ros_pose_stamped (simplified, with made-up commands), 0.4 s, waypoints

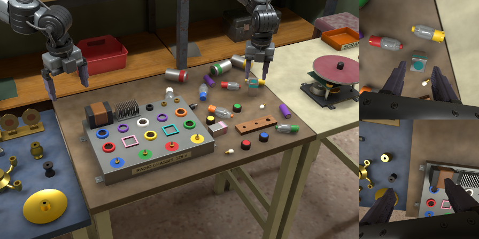R 135 -150 199, 0 0 -100, -29 96 0, 94. L 154 495 87, 0 0 -100, 54 84 0, 49. Base. Camera 1128 -274 880, -69 34 -64, 42 91 2
right_pose: {position: {x: 0.1350, y: -0.1497, z: 0.1987}, orientation: {x: -0.149, y: 0.989, z: 0.001, w: 0.001}}
right_gripper: {position: 0.0940}
left_pose: {position: {x: 0.1537, y: 0.4955, z: 0.0866}, orientation: {x: 0.281, y: 0.960, z: 0.001, w: 0.001}}
left_gripper: {position: 0.0488}
base: {forward: 0.0000, left: 0.0000, turn_left: 0.000}

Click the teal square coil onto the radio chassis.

right_pose: {position: {x: 0.1350, y: -0.1498, z: 0.1987}, orientation: {x: -0.149, y: 0.989, z: 0.001, w: 0.001}}
left_pose: {position: {x: 0.1535, y: 0.4939, z: 0.0418}, orientation: {x: 0.277, y: 0.961, z: 0.000, w: 0.001}}
base: {forward: -0.0001, left: 0.0001, turn_left: 0.000}
